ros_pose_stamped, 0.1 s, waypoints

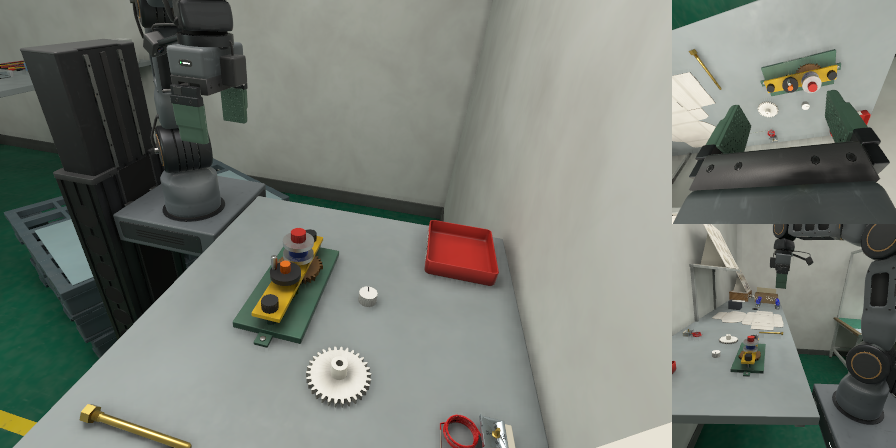R 326 -275 314, 0 0 -100, 5 100 0, 94. Base. Camera 622 -750 482, -19 83 -53, 97 25 5
pose: {position: {x: 0.3263, y: -0.2751, z: 0.3137}, orientation: {x: -0.026, y: -1.000, z: 0.000, w: 0.001}}
gripper: {position: 0.0936}
base: {forward: 0.0000, left: 0.0000, turn_left: 0.000}

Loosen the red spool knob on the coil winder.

pose: {position: {x: 0.3623, y: -0.2530, z: 0.2567}, orientation: {x: -0.046, y: -0.999, z: 0.000, w: 0.000}}
gripper: {position: 0.0444}
